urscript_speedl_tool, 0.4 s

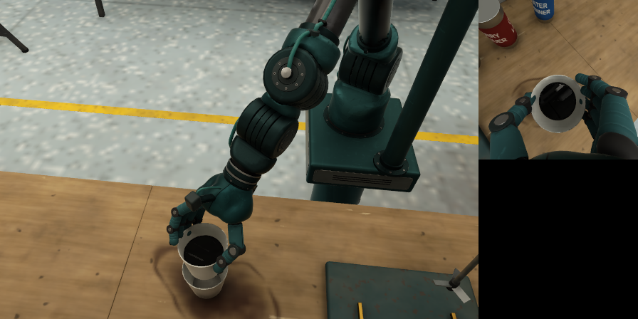R -61 609 345, -44 82 -38, -71 -6 71, 76, tips 0 -49 144, 35 35 146, 12 45 147, -12 46 147, -35 40 146. Camera 771, 1 74 67, 100 -1 0

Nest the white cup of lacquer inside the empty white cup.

speedl(in_tool([-0.005, -0.001, 0.008, 0.00, 0.00, 0.00]), a=5)
rq_move(131)
set_thumb([0.000, 0.000, 0.000])
set_index([0.000, 0.000, 0.000])
set_middle([0.000, 0.000, 0.000])
set_ring([0.000, 0.000, 0.000])
set_little([0.000, 0.000, 0.000])
